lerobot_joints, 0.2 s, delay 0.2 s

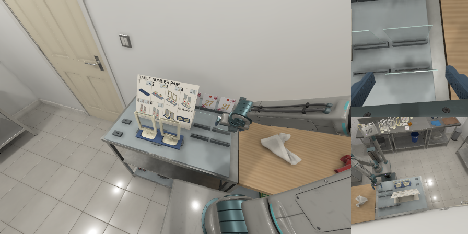R joints 76 29 91 139 -73 36 -108, 457 6 213, 43 -3 -90, -5 -100 0, 110. Torso joints 598. Base. Camera -1 170 746, 64 16 -75, 25 -97 0
{"j1.pos": 76.0, "j2.pos": 29.0, "j3.pos": 91.4, "j4.pos": 139.2, "j5.pos": -72.9, "j6.pos": 35.9, "j7.pos": -108.1, "grip.pos": 100, "t1.pos": 597.9, "forward.pos": 0.0, "left.pos": 0.0, "turn_left.pos": 0.0}

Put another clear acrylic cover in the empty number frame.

{"j1.pos": 70.7, "j2.pos": 29.4, "j3.pos": 84.6, "j4.pos": 138.9, "j5.pos": -77.4, "j6.pos": 34.1, "j7.pos": -104.6, "grip.pos": 100, "t1.pos": 597.8, "forward.pos": 0.0, "left.pos": 0.0, "turn_left.pos": 0.0}
